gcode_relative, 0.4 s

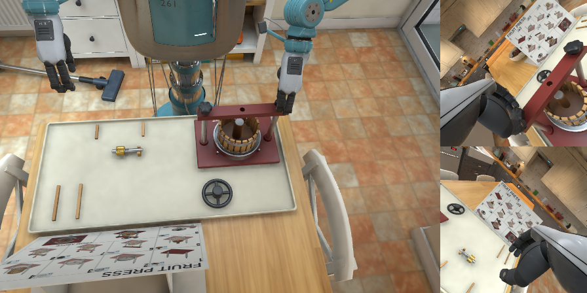R 422 -269 289, 0 0 -100, 100 0 0, 39, tips 15 20 124, 22 74 126, 4 73 125. L 460 235 210, 0 3 -100, -99 15 0, 26, tips 16 -25 124, 21 -66 124, 4 -66 125. Base. Camera 932 -12 860, -47 10 -88, 10 99 6

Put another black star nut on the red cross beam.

T1 G91 G1 X0.0 Y0.0 Z0.0 A0.0 B0.0 C0.0 S39.1
T2 G91 G1 X-1.5 Y0.5 Z-0.1 A-0.2 B0.1 C-35.1 S10.7
